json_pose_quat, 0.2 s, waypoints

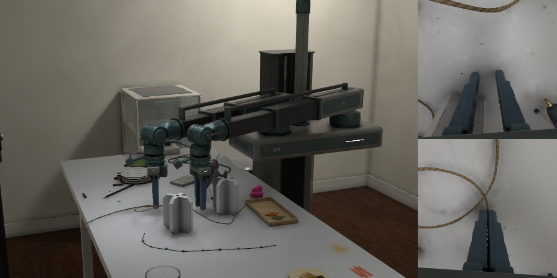R 343 -756 766, 4 0 -100, -93 38 -4, 1. L 398 -618 766, -1 0 -100, -99 -13 1, 24. Camera 2071 -1219 1446, -91 34 -25, 35 93 -1
{"right": {"position": [0.343, -0.756, 0.766], "rotation": [0.015, -0.558, 0.830, -0.012], "gripper": 0.001}, "left": {"position": [0.398, -0.618, 0.766], "rotation": [0.001, 0.752, -0.659, -0.003], "gripper": 0.024}}

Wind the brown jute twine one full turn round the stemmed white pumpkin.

{"right": {"gripper": 0.000}, "left": {"rotation": [0.002, 0.752, -0.659, -0.002]}}
